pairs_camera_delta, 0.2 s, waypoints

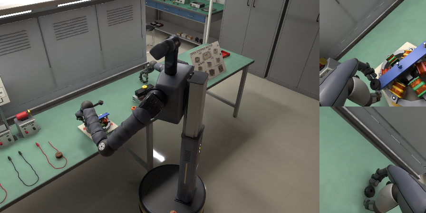R -140 -229 2342, 0 81 59, -73 -40 55, 40, tips 15 19 124, 23 75 125, 6 74 125, -10 41 66, -21 39 59. L -493 105 1737, -1 81 59, 64 46 -61, 34, tips 16 -22 124, 23 -71 125, 6 -72 125, -10 -40 64, -21 -39 59. Base. Camera 1997, 1 -81 -59

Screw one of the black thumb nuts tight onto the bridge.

R: position x=+0 y=+0 z=+1 grip=+1 thumb thumb_x=+0 thumb_y=+0 thumb_z=+0 index index_x=+0 index_y=-1 index_z=+0 middle middle_x=+0 middle_y=+0 middle_z=+0 ring ring_x=+0 ring_y=+0 ring_z=+0 little little_x=+0 little_y=+0 little_z=-1 | L: position x=+0 y=+0 z=+2 rotation rx=+0.3 ry=-21.6 rz=-15.9 grip=+1 thumb thumb_x=+0 thumb_y=+0 thumb_z=+0 index index_x=+0 index_y=+0 index_z=+0 middle middle_x=+0 middle_y=+0 middle_z=+0 ring ring_x=+0 ring_y=+0 ring_z=+2 little little_x=+0 little_y=+0 little_z=+0 | base forward=+0 left=+0 turn_left=+0.0
